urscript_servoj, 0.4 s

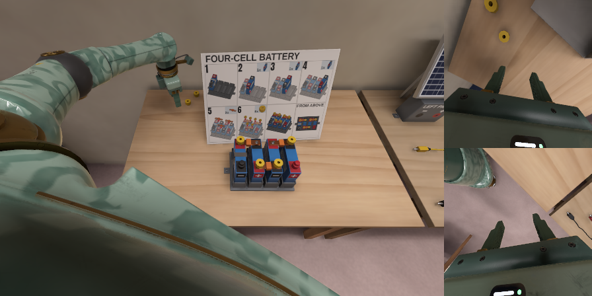R joints 78 69 -85 114 -130 101 108, 401 -342 227, 1 0 -100, 100 -7 1, 60. L joints 57 53 -65 59 100 -89 -5, 492 486 98, 0 1 -100, -57 -82 0, 52. Torso joints 425. Base. Camera 96 35 648, 45 27 -85, 52 -86 0
servoj([1.3619, 1.2021, -1.4807, 1.9837, -2.2772, 1.7544, 1.8907]) # right
rq_move(115) # right
servoj([0.9904, 0.9236, -1.1373, 1.0318, 1.7486, -1.5500, -0.0871]) # left
rq_move(133) # left
set_torso([0.425])
set_base([0.000, 0.000, 0.0000])

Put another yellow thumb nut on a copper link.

servoj([1.3622, 1.2022, -1.4807, 1.9850, -2.2778, 1.7551, 1.8915]) # right
set_base([0.034, 0.017, 0.0000])
